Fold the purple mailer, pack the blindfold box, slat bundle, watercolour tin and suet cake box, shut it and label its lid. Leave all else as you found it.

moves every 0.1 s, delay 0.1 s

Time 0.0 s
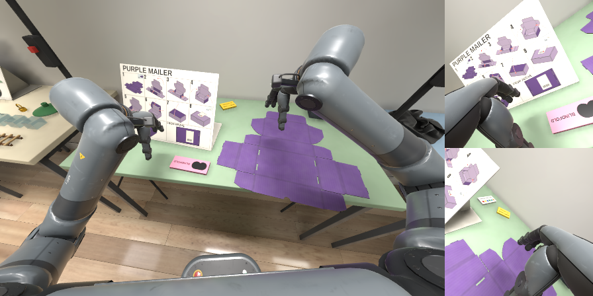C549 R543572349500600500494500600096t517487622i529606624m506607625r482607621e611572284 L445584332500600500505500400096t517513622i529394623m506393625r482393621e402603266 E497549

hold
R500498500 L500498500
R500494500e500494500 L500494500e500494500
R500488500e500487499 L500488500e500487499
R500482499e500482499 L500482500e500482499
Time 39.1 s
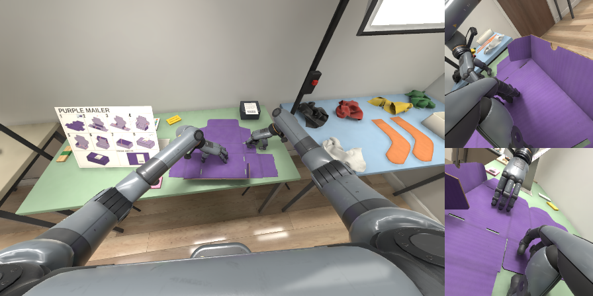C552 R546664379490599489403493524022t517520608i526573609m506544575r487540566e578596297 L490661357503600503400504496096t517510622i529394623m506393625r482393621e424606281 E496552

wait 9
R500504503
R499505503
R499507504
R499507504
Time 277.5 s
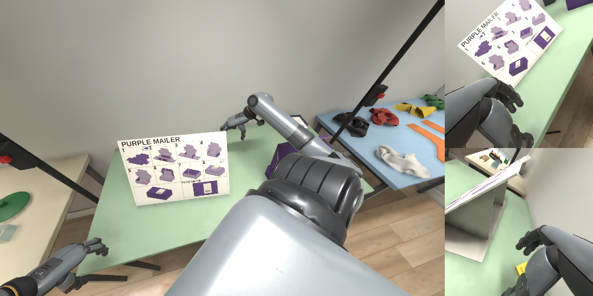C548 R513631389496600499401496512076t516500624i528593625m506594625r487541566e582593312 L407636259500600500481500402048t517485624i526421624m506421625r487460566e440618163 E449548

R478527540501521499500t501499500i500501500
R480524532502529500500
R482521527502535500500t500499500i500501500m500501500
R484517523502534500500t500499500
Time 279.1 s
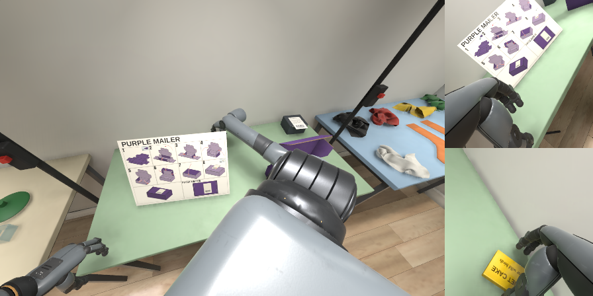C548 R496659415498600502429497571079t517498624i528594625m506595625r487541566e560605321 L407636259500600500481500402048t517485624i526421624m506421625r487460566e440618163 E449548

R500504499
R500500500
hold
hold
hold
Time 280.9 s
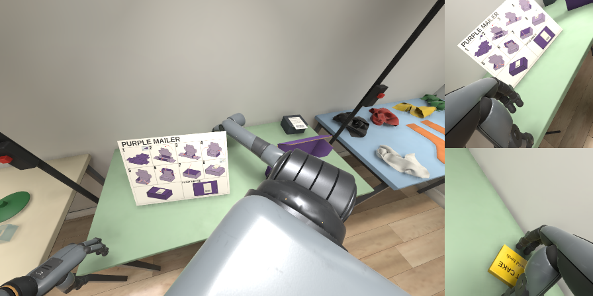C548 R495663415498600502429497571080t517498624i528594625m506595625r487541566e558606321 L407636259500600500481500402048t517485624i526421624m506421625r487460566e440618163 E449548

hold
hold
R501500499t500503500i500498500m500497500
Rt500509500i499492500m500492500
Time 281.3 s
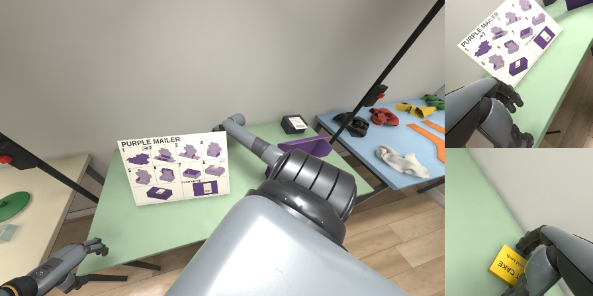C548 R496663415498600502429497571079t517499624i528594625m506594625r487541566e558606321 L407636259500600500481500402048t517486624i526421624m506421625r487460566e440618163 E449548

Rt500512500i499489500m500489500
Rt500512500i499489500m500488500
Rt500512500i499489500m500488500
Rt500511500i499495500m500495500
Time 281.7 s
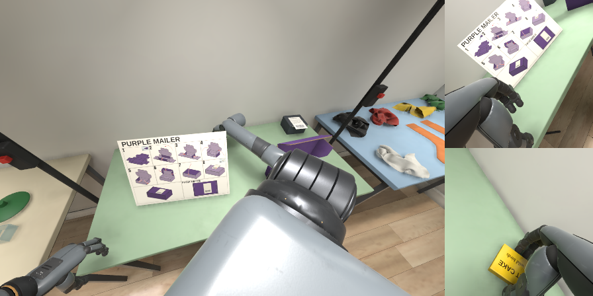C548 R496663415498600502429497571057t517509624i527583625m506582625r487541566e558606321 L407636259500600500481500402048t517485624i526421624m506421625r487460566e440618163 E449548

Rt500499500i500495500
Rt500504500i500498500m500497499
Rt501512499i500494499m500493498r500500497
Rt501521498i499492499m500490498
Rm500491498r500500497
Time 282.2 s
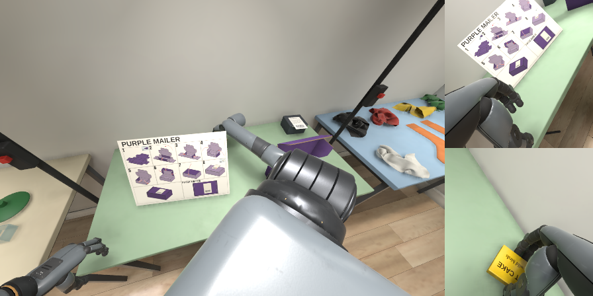C548 R496663415498600502429497571052t517510624i526579625m506579625r487541565e558606321 L407636259500600500481500402048t517485624i526421624m506421625r487460566e440618163 E449548

Rt502522497i499490499m500489498r500500497
Rr500500497
hold
Rr500500497
R500497501
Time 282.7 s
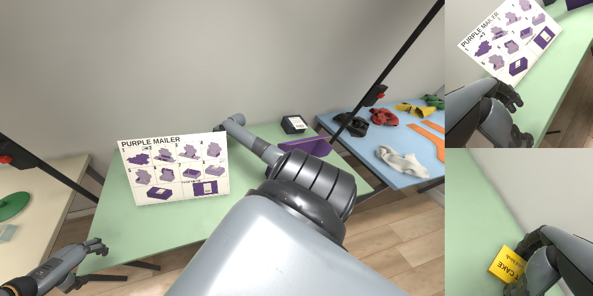C548 R496663415498600502429497571051t516511624i526578625m506578625r487541561e558606321 L407636259500600500481500402048t517486624i526421624m506421625r487460566e440618163 E449548

R500481500
R501463499500503500500r500501498
R505455494500513500500
R511456488500522500500
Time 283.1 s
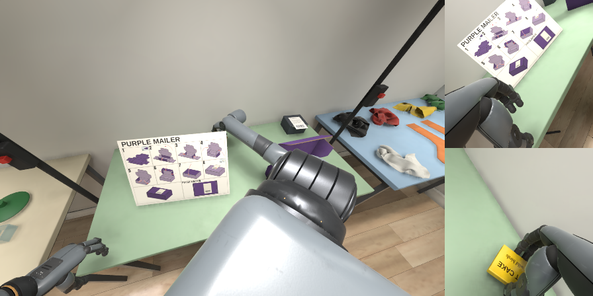C548 R496653414498600502432497574050t517511624i526579625m506578625r487541558e562604319 L407636259500600500481500402048t517486624i527421624m506421625r487460566e440618163 E449548

R518458481500519500500m500489497r500501499
R525460475500510500500
R533460468500500500500
R537459463499494500500
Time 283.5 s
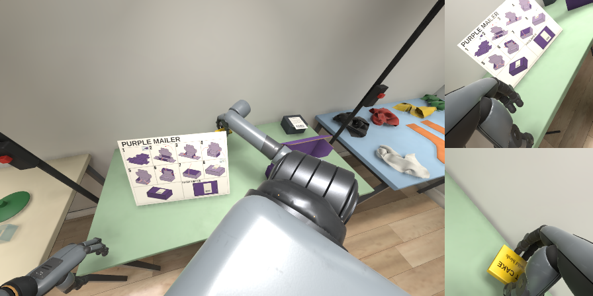C548 R505635405498600503450496587050t517511624i526579625m506578625r486542557e574603310 L407636259500600500481500402048t517486624i526421624m506421625r487460566e440618163 E449548

R539458461499491500500
R540459461499490500500
R543463462499493500500
R548468463499496500500
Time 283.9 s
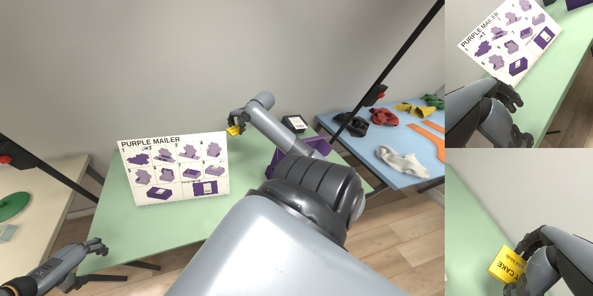C548 R520619391498600503441496581050t517511624i526579625m506578625r486542557e585599300 L407636259500600500481500402048t517486624i526421624m506421625r487460566e440618163 E449548

R551471463
R553472464e511495458
R553473464499499500500
R553473464
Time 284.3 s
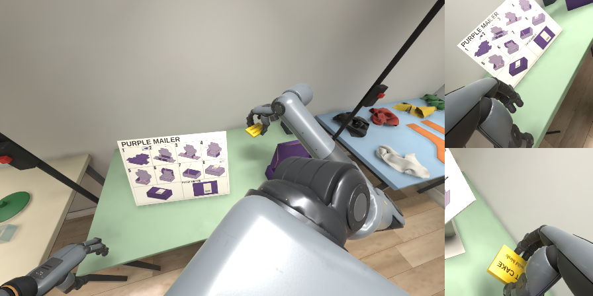C548 R541606375498600504438496579050t517511624i526579625m506578625r486542557e592596281 L407636259500600500481500402048t517485624i526421624m506421625r487460566e440618163 E449548

R553473464499499500500
R552474464
R548479465
R544487466
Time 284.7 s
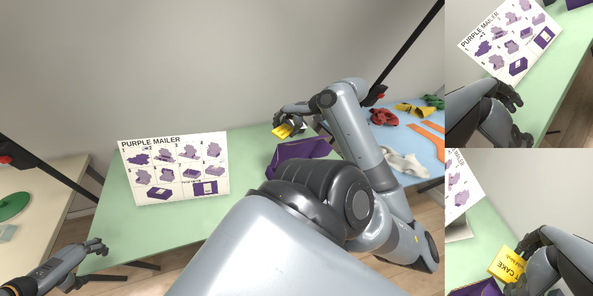C548 R563595359498600504437495578050t517511624i526579625m506578625r486542557e594593265 L407636259500600500481500402048t517486624i527421624m506421625r487460566e440618163 E449548

R540501463
R537513460
R534520459
R529525463
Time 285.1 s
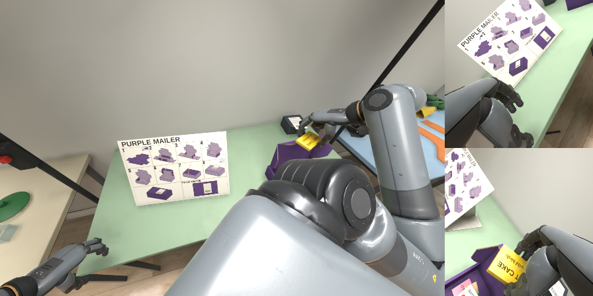C548 R582595341498600503437496578050t517511624i526579625m506578625r486542557e587594246 L407636259500600500481500402048t517485624i526421624m506421625r487460566e440618163 E449548

R520531476499504500500
R510539491499508500500
R501550505499511500500e476515489
R495558513500513500500e482504484
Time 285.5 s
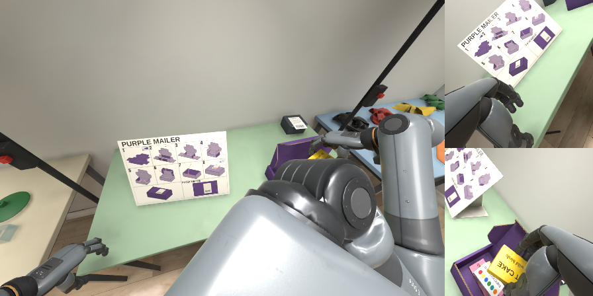C548 R590608332498600503442496581050t517511624i526579625m506578625r486542557e579598239 L407636259500600500481500402048t517485624i526421624m506421625r487460566e440618163 E449548

R493563516500515499500e492491481
R494564516500515499500e500487485
R494558516500511499500e507489495
R495549515501506499500e506497503
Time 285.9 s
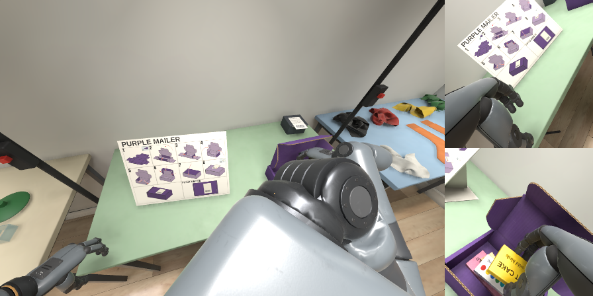C548 R587634339498600502460497592050t517511624i526579625m506578625r486542557e575596233 L407636259500600500481500402048t517485624i526421624m506421625r487460566e440618163 E449548

R496539511e500506506
R497529505
R499515502
R500504500
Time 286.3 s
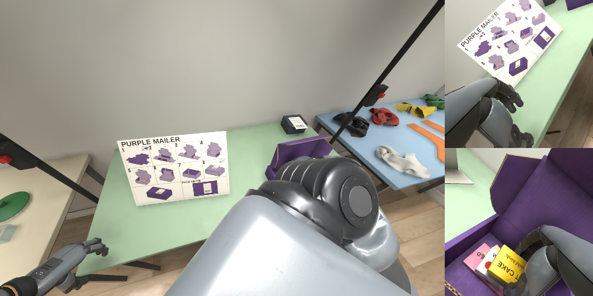C548 R586652343499600503465497594050t517511624i526579625m506578625r486542557e575598235 L407635259500600500481500402048t517485624i526421624m506421625r487460566e440618163 E449548

hold
hold
hold
R500502500
R500503500
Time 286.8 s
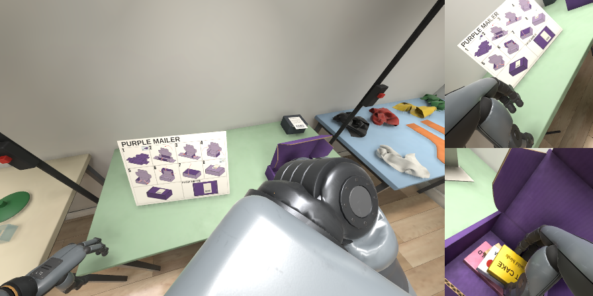C548 R586652344499600503465496594050t517511624i526579625m506578625r486542557e575598235 L407635259500600500481500402048t517485624i526421624m506421625r487460566e440618163 E449548

R500504500
R500505500
R500505500
R500500500
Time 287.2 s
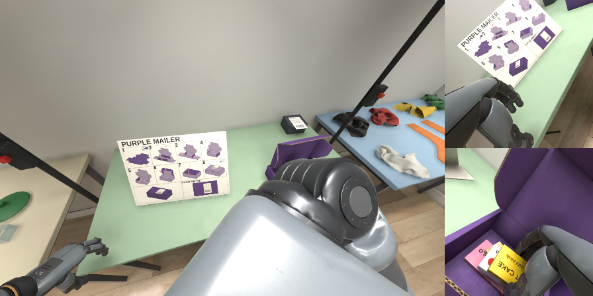C548 R586654344499600504465496594050t517511624i526579625m506578625r486542557e575598235 L407635259500600500481500402048t517485624i526421624m506421625r487460566e440618163 E449548

hold
hold
R500500500
hold
hold
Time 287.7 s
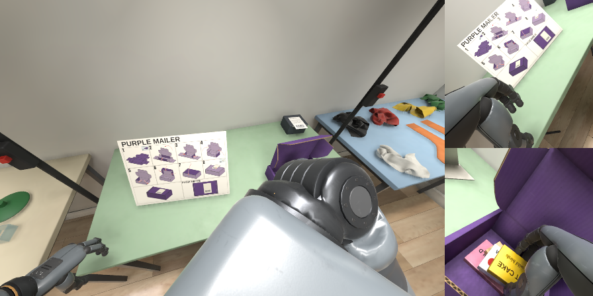C548 R586654344499600503465496594050t517511624i526579625m506578625r486542557e575598235 L407636259500600500481500402048t517486624i526421624m506421625r487460566e440618163 E449548

Rt501519498i500491499m500491498
Rt500509499i500496499m500496499
Rt500499500i500501500m500501500
Rt500499500
Rt500499500i500502500m500501500
Rt500498500i500502500m500502500
Rt500496500i500504500m500504500
Rt500492500i501508500m500510500r500499504
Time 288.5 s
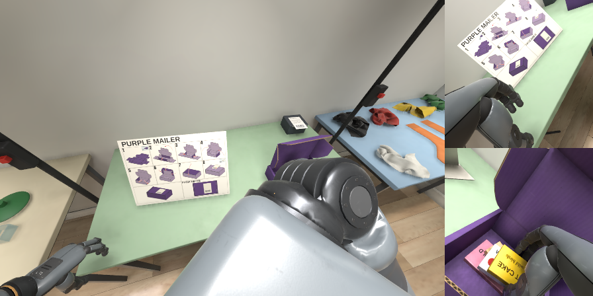C548 R586654344499600503465496594056t517509624i527581625m506581625r486542557e575598235 L407635259500600500481500402048t517486624i526421624m506421625r487460566e440618163 E449548

Rt500495500m500508500r500499505
Rt500499500r500499505
Rr500499505
Rr500499505
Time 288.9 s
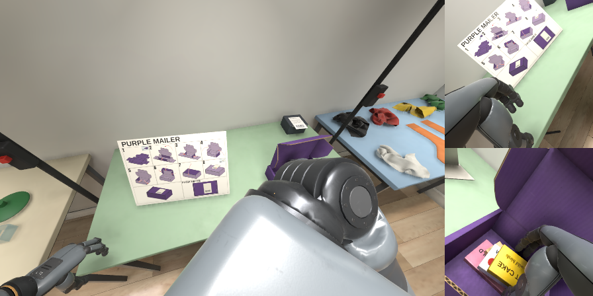C548 R586654344499600503465496594069t517504624i527589625m506589625r487541563e575598235 L407635259500600500481500402048t517486624i526421624m506421625r487460566e440618163 E449548

hold
hold
R501484497r500500501
R502468492
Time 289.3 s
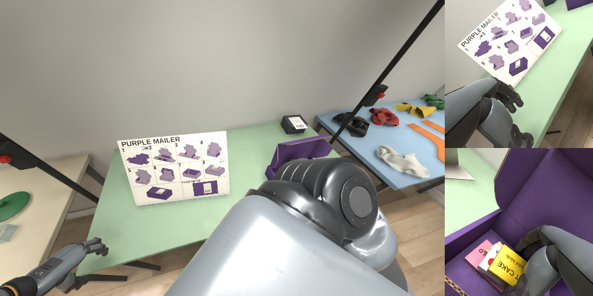C548 R586653343499600503465496594068t517505624i527589625m506589625r487540566e575598235 L407635259500600500481500402048t517486624i526421624m506421625r487460566e440618163 E449548

R504463486e511473484
R505467481e510469481
R505474480e499481483
R505483482e490495487
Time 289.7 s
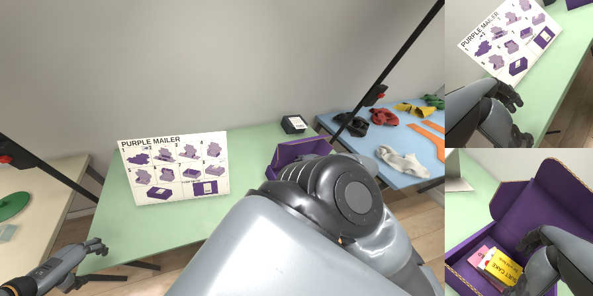C548 R588638337500600504465496594068t517505624i527589625m506589625r487540567e578588229 L407635259500600500481500402048t517486624i526421624m506421625r487460566e440618163 E449548

R503491490e492500494
Re497501499
hold
hold
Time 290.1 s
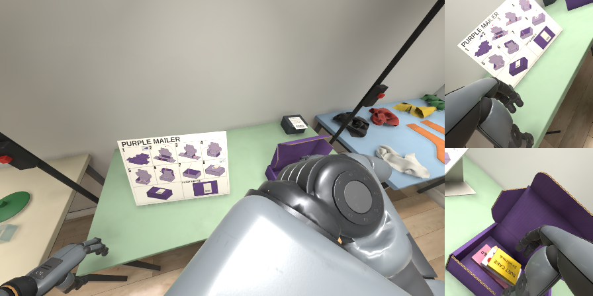C548 R588635333499600504465496594068t517505624i527589625m506589625r487540567e575587225 L407636259500600500481500402048t517486624i527421624m506421625r487460566e440618163 E449548

hold
B496500503
B490500510
B483500517
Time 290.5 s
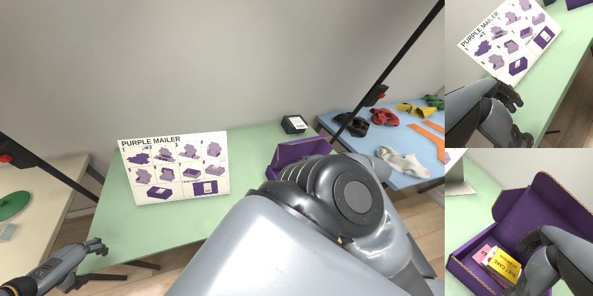C548 R589635333499600503465497594068t517505624i527589625m506589625r487540567e576587224 L407636259500600500481500402048t517485624i526421624m506421625r487460566e441618162 E449548

R502500498 B475499524
R501500499 L501499498 B468499530
B462499536
B456498541
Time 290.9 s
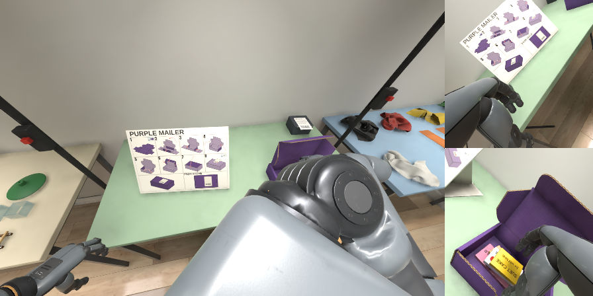C548 R589635333499600503465497594068t517505624i527589625m506589625r487540567e575587225 L407636259500600500481500402048t517485624i526421624m506421625r487460566e440618163 E449548

B450498548
B445497552
R501500499 L501499499 B440497556
R500500500 B437497561
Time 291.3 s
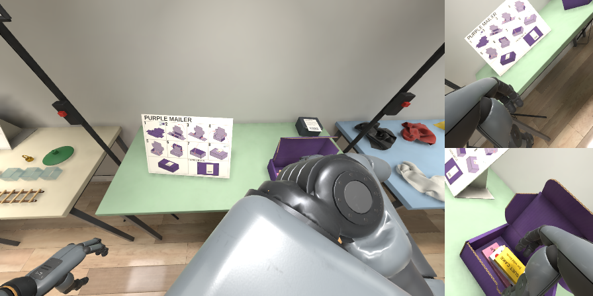C548 R589635333499600503465496594068t517505624i527589625m506589625r487540567e573587225 L407636259500600500481500402048t517485624i526421624m506421625r487460566e436618167 E449548

B434496563
B431496567
R501501500500499500500 B429495567
B428495568
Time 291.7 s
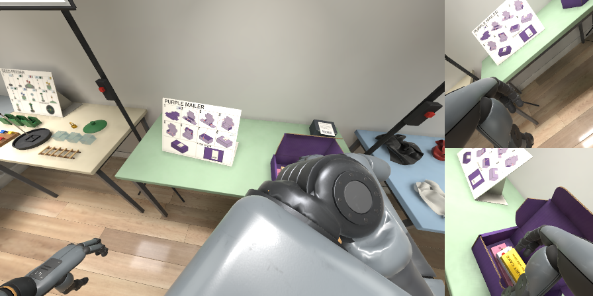C548 R588635333499600503465496593068t517505624i527589625m506589625r487540567e573587226 L407636259500600500481500402048t517485624i526421624m506421625r487460566e436618167 E449548

R501500500 B428495568
R500500501 B429495566
B430496566
B431496564
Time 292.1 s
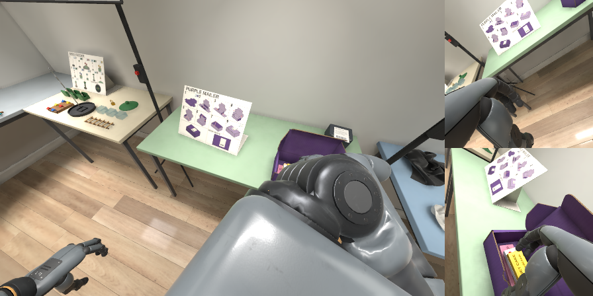C548 R588635334499600504464496593068t517505624i527589625m506589625r487540567e572587226 L407635259500600500481500402048t517486624i526421624m506421625r487460566e436618167 E449548

B434496563
B438496560
B442496555
B447497549
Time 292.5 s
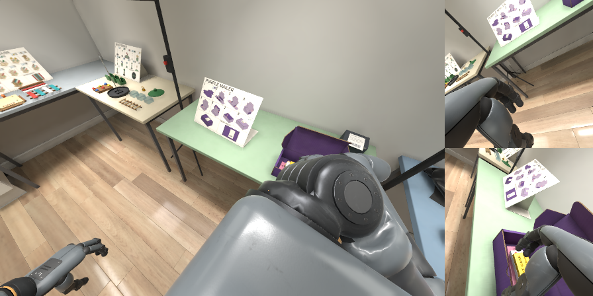C548 R588635334499600504464496593068t517505624i527589625m506589625r487540567e575587226 L406635259500600500481500402048t517486624i526421624m506421625r487460566e440618163 E449548

B452497544
R500500500 B458498539
R500500500 B464498534
B471498526
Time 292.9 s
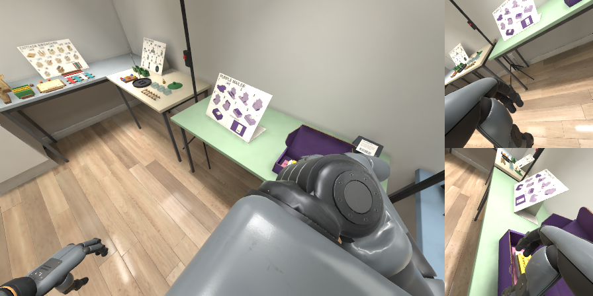C548 R588635334499600504464496593068t517505624i527589625m506589625r487540567e573587226 L406635259500600500481500402048t517486624i526421624m506421625r487460566e437618165 E449548

B477499519
L499501502 B485499511
R500500501 B492499505
R500500501 B498499501
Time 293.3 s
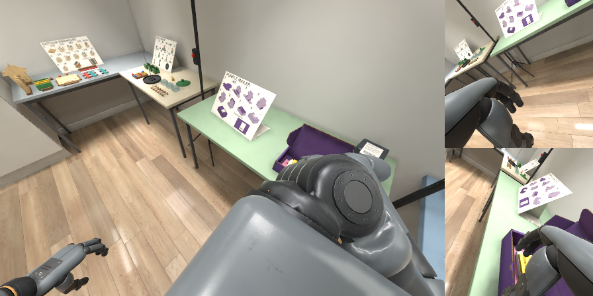C548 R588635334499600504464496593068t517505624i527589625m506589625r487540567e574587226 L406635259499600500481500402048t517486624i527421624m506421625r487460566e439618164 E449548

B501499496
L500500501 B503499490
B504499483
B505499476
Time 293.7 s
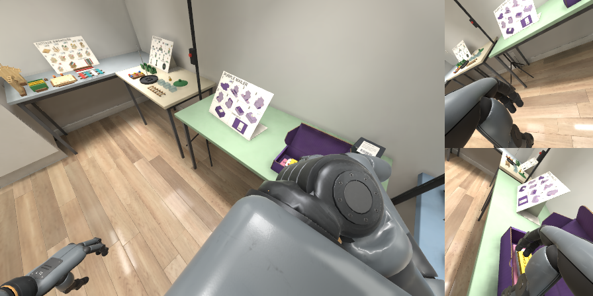C548 R589635333499600503464496593068t517505624i527589625m506589625r487540567e575587225 L407635259500600500481500402048t517486624i526421624m506421625r487460566e440618163 E449548

R500500500500501500500 B506499470
R500500500 B508499464
B509499458
L500500501 B509499453
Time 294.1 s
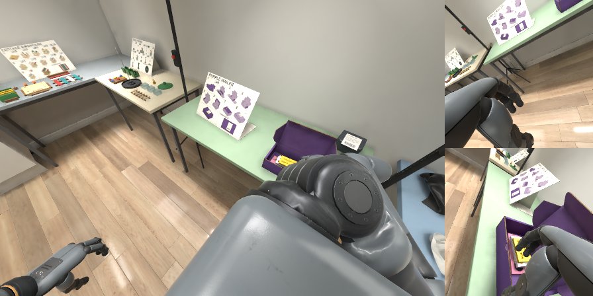C548 R589635333499600503465496594068t517505624i527589625m506589625r487540567e575587226 L407635259500600500481500402048t517486624i526421624m506421625r487460566e441618162 E449548

R501500499 B510499448
B511499443
B512499438
B513498434
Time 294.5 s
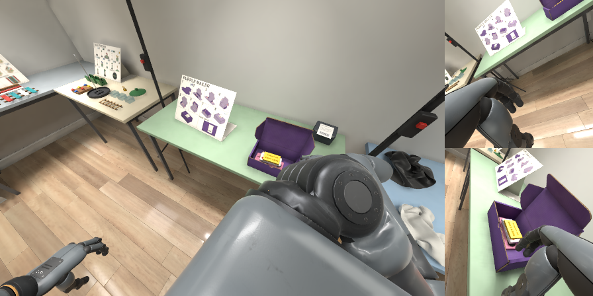C548 R589635333499600503465496594068t517505624i527589625m506589625r487540567e575587225 L407635259500600500481500402048t517486624i526421624m506421625r487460566e440618163 E449548

B514498430
L500500501 B514498427
B514498425
B515498422
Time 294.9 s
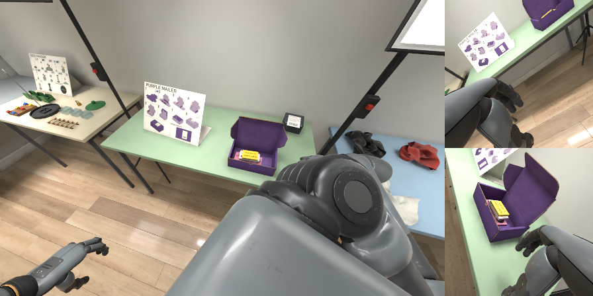C548 R589635333499600503465496594068t517505624i527589625m506589625r487540567e575587225 L407635259500600500481500402048t517485624i526421624m506421625r487460566e440618163 E449548

B515498420
B515498418
B515498417
R501501500 B516498417
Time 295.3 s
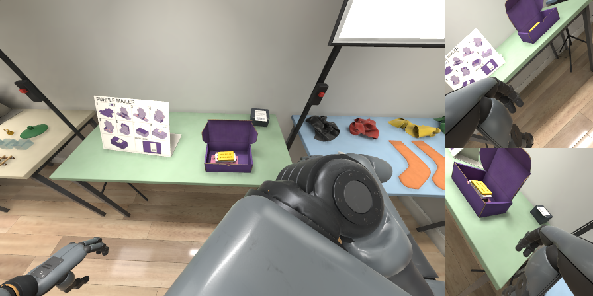C548 R589635333499600503465496594068t517505624i527589625m506589625r487540567e575587225 L407635259500600500481500402048t517485624i526421624m506421625r487460566e440618163 E449548

B516497417
R500500500 B515497417
B515497420
B515497422
